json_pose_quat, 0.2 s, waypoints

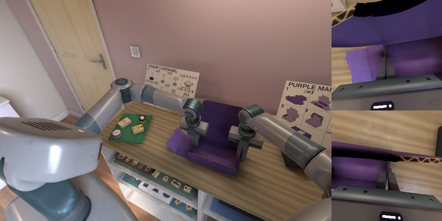R 635 -152 46, 1 0 -100, 17 -98 0, 8. L 610 72 31, 15 3 -99, 17 -99 0, 2. Base. Camera 75 -257 755, 57 54 -62, 63 -77 -10
{"right": {"position": [0.635, -0.152, 0.046], "rotation": [0.001, 0.996, 0.087, 0.003], "gripper": 0.008}, "left": {"position": [0.610, 0.072, 0.031], "rotation": [0.007, -0.993, -0.085, -0.076], "gripper": 0.002}, "base": [0.000, 0.000, 0.000]}

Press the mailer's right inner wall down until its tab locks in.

{"right": {"position": [0.636, -0.152, 0.036], "rotation": [0.001, 0.996, 0.087, -0.001], "gripper": 0.004}, "left": {"position": [0.608, 0.071, 0.016], "rotation": [0.007, -0.994, -0.081, -0.071], "gripper": 0.000}}
